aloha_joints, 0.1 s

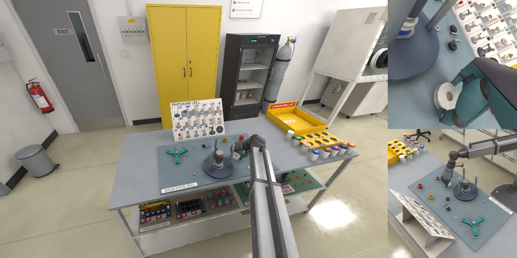R joints 12 87 190 31 -62 -70, 797 -69 26, 13 -11 -99, 69 73 1, 26, tips 15 13 122, 16 75 123, 7 33 80, -8 30 72, -17 31 64. Torso joints 609. Base. Camera 43 175 757, 82 4 -57, 5 -100 0
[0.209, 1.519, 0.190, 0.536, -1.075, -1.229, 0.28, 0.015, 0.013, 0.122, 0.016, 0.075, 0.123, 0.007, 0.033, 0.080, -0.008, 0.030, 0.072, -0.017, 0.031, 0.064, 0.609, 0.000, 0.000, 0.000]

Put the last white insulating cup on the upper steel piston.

[0.203, 1.566, 0.185, 0.520, -1.109, -1.193, 0.12, 0.016, 0.025, 0.120, 0.017, 0.061, 0.121, 0.007, 0.032, 0.076, -0.008, 0.029, 0.068, -0.016, 0.030, 0.060, 0.609, 0.000, 0.000, 0.000]
